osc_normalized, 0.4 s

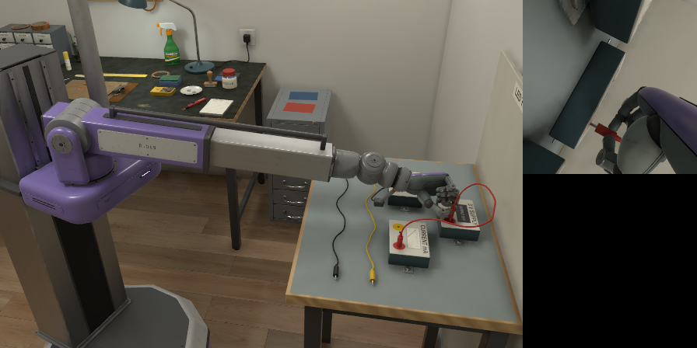R 969 310 66, 84 -46 -28, 47 88 -1, 0, tips 18 37 104, 19 57 103, 7 32 71, -8 29 65, -17 31 58. Base. Camera 1061 -757 800, -44 73 -53, 87 50 -3

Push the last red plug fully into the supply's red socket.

[-0.001, 0.001, -0.029, 0.000, 0.000, 0.000, 1.00, 0.007, 0.065, -0.051, 0.012, -0.052, -0.046, 0.000, 0.000, 0.000, 0.000, 0.000, -0.006, -0.004, 0.006, -0.007, 0.000, 0.000, 0.000]
